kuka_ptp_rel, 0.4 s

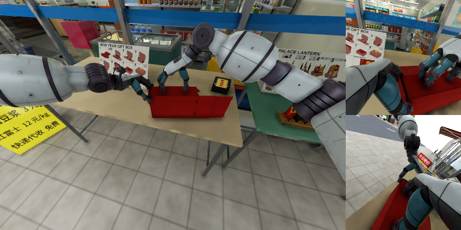R joints 107 35 -69 95 100 -73 -35, 729 -6 995, 1 1 -100, 0 100 1, 91, tips 21 2 153, 30 114 154, 5 113 154. L joints 131 60 -114 115 63 -26 86, 735 124 958, -1 -64 -77, -100 1 1, 78, tips 21 -10 153, 30 -109 155, 6 -109 154. Torso joints 397. Base. Head 0 48. Camera 227 0 1346, 67 0 -74, 0 -100 0

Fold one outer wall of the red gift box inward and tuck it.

R: GRIP(89.9)
R: SET_thumb({thumb_x -0.6, thumb_y 0.5, thumb_z 1.0})
R: SET_index({index_x 0.0, index_y -1.2, index_z 0.0})
R: SET_middle({middle_x 1.3, middle_y 0.0, middle_z 0.6})
L: PTP_REL {A1 -0.01, A2 -0.02, A3 0.02, A4 0.01, A5 -0.05, A6 -0.04, A7 0.06}
L: GRIP(79.8)
L: SET_thumb({thumb_x -2.0, thumb_y 31.3, thumb_z 3.1})
L: SET_index({index_x 1.3, index_y -22.2, index_z 1.1})
L: SET_middle({middle_x -1.3, middle_y -13.1, middle_z 1.1})
